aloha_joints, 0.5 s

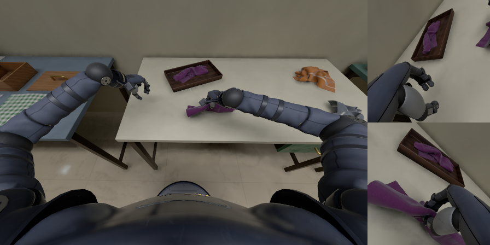R joints 62 46 -79 114 32 -67 64, 545 -140 895, 8 1 -100, 98 17 8, 0, tips 16 44 122, 23 57 124, 6 56 124, -10 43 56, -22 42 51. L joints 53 54 -52 109 59 -62 19, 566 201 963, 7 -4 -100, -87 49 -9, 29, tips 15 -25 124, 23 -69 125, 6 -69 125, -10 -41 66, -21 -39 60. Torso joints 704. Base. Head 0 57. Camera 120 0 1402, 54 0 -84, 0 -100 0
[0.926, 0.934, -0.914, 1.900, 1.038, -1.086, 0.323, 0.30, 0.015, -0.025, 0.124, 0.023, -0.069, 0.125, 0.006, -0.069, 0.125, -0.010, -0.041, 0.066, -0.021, -0.039, 0.060, 1.083, 0.810, -1.382, 1.990, 0.552, -1.175, 1.126, 0.00, 0.016, 0.044, 0.122, 0.023, 0.057, 0.124, 0.006, 0.056, 0.124, -0.010, 0.043, 0.056, -0.022, 0.042, 0.051, 0.704, 0.000, 0.000, 0.000, 0.000, 1.001]

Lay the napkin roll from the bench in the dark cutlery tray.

[0.946, 0.943, -0.942, 1.899, 1.045, -1.072, 0.331, 0.31, 0.015, -0.025, 0.124, 0.023, -0.068, 0.125, 0.006, -0.069, 0.125, -0.010, -0.041, 0.066, -0.021, -0.039, 0.059, 1.152, 0.775, -1.389, 1.846, 0.686, -1.040, 0.934, 0.00, 0.017, 0.056, 0.117, 0.022, 0.050, 0.122, 0.006, 0.051, 0.121, -0.010, 0.043, 0.056, -0.022, 0.042, 0.051, 0.704, 0.000, 0.000, 0.000, 0.000, 1.000]
